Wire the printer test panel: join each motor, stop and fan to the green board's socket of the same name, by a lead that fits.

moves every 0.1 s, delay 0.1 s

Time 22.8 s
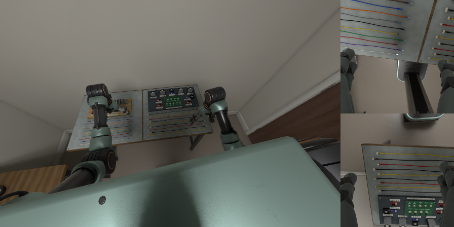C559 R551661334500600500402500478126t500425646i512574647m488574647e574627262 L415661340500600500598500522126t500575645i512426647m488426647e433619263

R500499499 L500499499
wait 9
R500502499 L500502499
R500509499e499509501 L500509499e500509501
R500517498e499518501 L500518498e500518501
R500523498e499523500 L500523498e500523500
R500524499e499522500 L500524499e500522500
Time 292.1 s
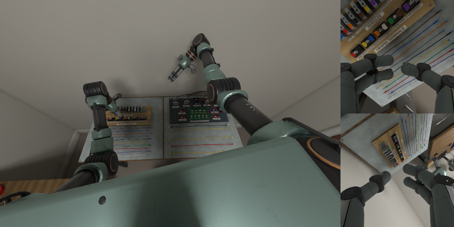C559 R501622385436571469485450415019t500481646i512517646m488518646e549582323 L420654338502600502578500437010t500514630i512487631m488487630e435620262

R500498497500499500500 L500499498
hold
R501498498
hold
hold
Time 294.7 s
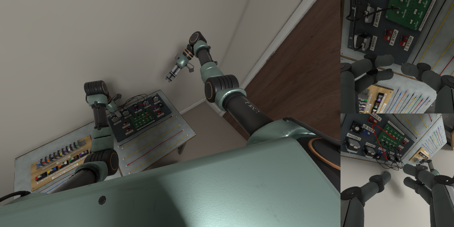C559 R499621383437571467489450414019t500481646i512517646m488518646e547580323 L418654337500600500578500437010t500514630i512487631m488487630e435619262

B500473438
B500478449
B500482459
B501487469
B501492481
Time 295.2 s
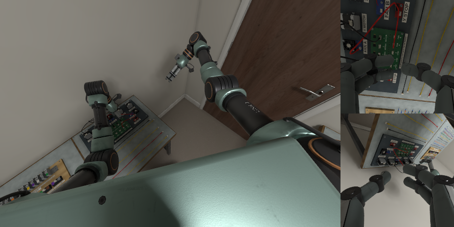C559 R499621383437570467489450414019t500481646i512517646m488518646e547580323 L418654337499600500578500437010t500514630i512487631m488487630e434619262

hold
hold
hold
hold
hold
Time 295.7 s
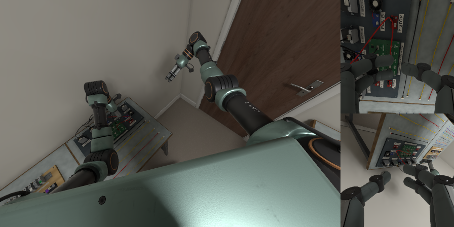C559 R499621383438571467489450414019t500481646i512517646m488518646e548580323 L419654337500600500578500437010t500514630i512487631m488487630e435619263

hold
hold
hold
hold
L500502497
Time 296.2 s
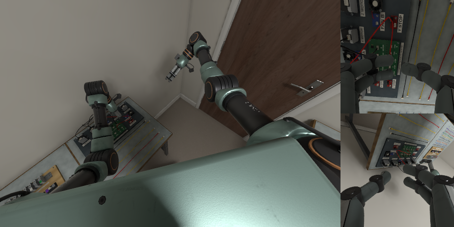C559 R499621383437571467489450414019t500481646i512517646m488518646e547580323 L418654337500600500578500437010t500514630i512487631m488487630e435619263

L503515488
L506530478
L509538471
L509536470
L509535468
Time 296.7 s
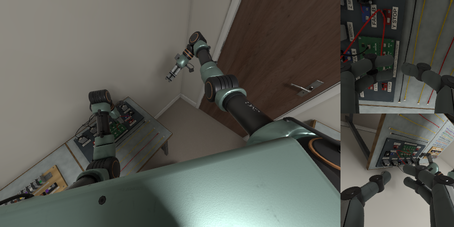C559 R499621383438571467489450414019t500481646i512517646m488518646e548580323 L421664330500600500578500437010t500514630i512487631m488487630e438624254

L508534467
L508532467
L508529468
L506519477
hold
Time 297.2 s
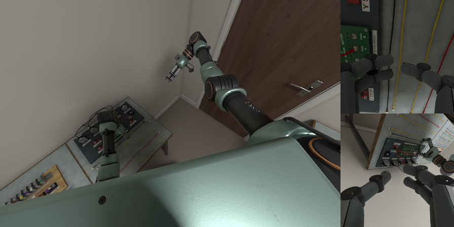C559 R499621383438571467489450414019t500481646i512517646m488518646e548580323 L425682314500600500578500437010t500514630i512487631m488487630e443629236

hold
hold
hold
hold
hold
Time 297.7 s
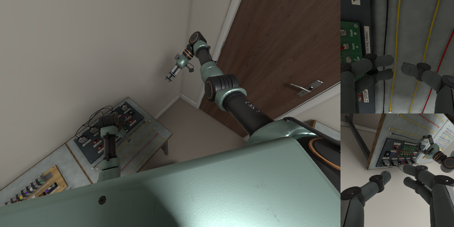C559 R499621383438571467489450414019t500481646i512517646m488518646e548580323 L426684312500600500578500437010t500514630i512487631m488487630e443629234

hold
L501499499
hold
hold
L500499499
L502507502
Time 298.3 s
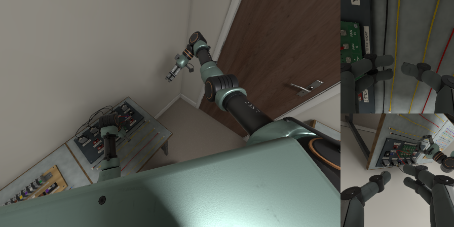C559 R499621383438571467489450414019t500481646i512517646m488518646e548580323 L426684312500600500578500437010t500514630i512487631m488487630e444629234

L506522509
L508531513
L508531512
L506526507
L504520503
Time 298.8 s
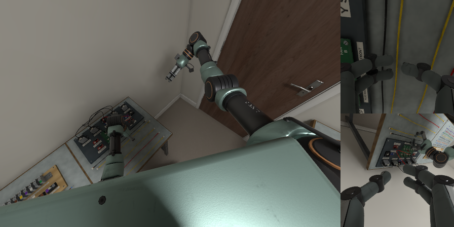C559 R499621383438571467489450414019t500481646i512517646m488518646e548580323 L429696317500600499578500437010t500514630i512487631m488487630e445628239

L501515500501501499500
L500513498
L500510498
hold
hold
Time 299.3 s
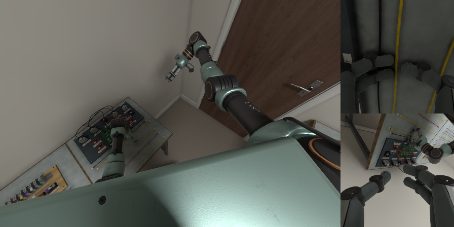C559 R499621383438571467489450414019t500481646i512517646m488518646e548580324 L430704318501600500577499436010t500514630i512487631m488487630e444628241

L500500499i500499500m500499500
hold
L500501499
L500502499t500501500
Lt500495500i500505500m500504500
L500503499
hold
Lt500496500i500505500m500504500
Lm500504501
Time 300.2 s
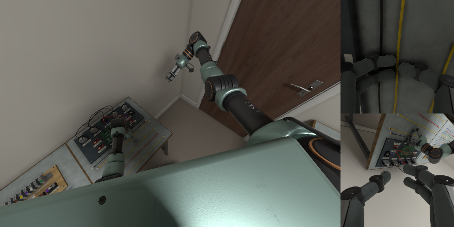C559 R499621383437571467489450414019t500481646i512517646m488518646e548580324 L429704318500600501577500437003t500510629i512490630m488490630e444628241

Lt500497501i500504501m500504501
Lt500497501i500504501m500504501
L501504497t500497500i500505500m500505500
L501504497t500496500i500505500m500505500
Lt500496500i500505500m500505500
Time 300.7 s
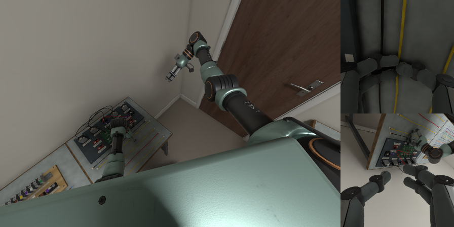C559 R499621383437571467489450414019t500481646i512517646m488518646e547580324 L429704318500600501577500436000t500507630i512494631m488493631e444628241

L501503497t500501500i500505500m500505500
Lt500500499i500502499m500503499
Lt500494495i500506496m500505496
Lt500487492i500509494m500509494
Lt500483489i500513492m500512492
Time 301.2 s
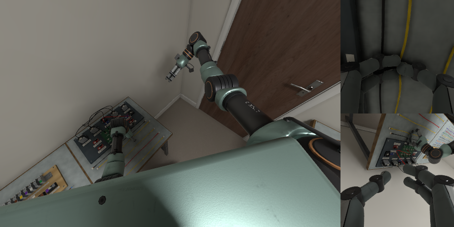C559 R499621383438571467489450414019t500481646i512517646m488518646e548580324 L429704318500600501577500436000t500508629i512496631m488496630e444628241

L501503497t500485489
Li500513492
hold
hold
L501504497
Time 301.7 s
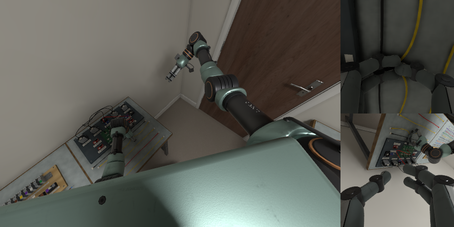C559 R499621383437571467489450414019t500481646i512517646m488518646e547580324 L429704318501600501577500437000t500505629i512496630m488497630e444628241

hold
hold
Rt500501499m500499500 L501500497499500500500
L501497497
L500493499
L499490501501500499500
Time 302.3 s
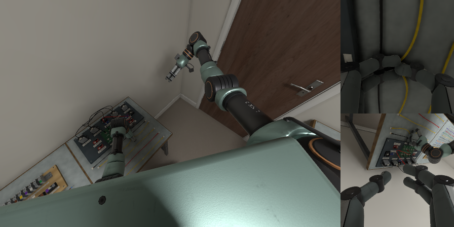C559 R499621383438571467489450414018t500482645i512517646m488517646e548580323 L429703317501600500577500437000t500505629i512496630m488497630e444628241

L498486503501500496500t500486489
L496481506502500494500
L494471512504500490500
L494462516505502487500
L494454517506504485500
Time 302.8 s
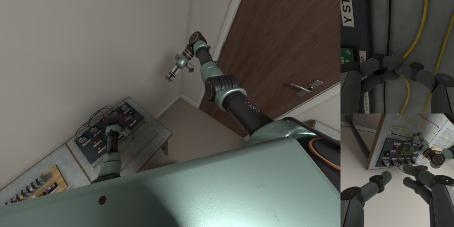C559 R499621383437571467489450414017t500482645i512517646m488517646e548580324 L428695321509600503577495437000t500505629i512497630m488497630e440628241

L495450515506506484500
L497448511506508484500
L498446508507510485500
L500447505507511486500
L502447504507512487500
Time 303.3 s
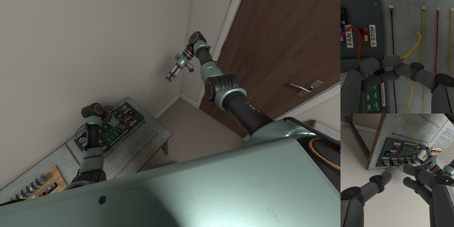C559 R499621383438571467489450414017t500482645i512517646m488517646e548580323 L427669328536593511566483427000t500505629i512497630m488497630e424625244

L505452506507513487500
L508456510508514488500
L510459515509515488500
R502499498 L512464519510514489500
L513466523511513489500
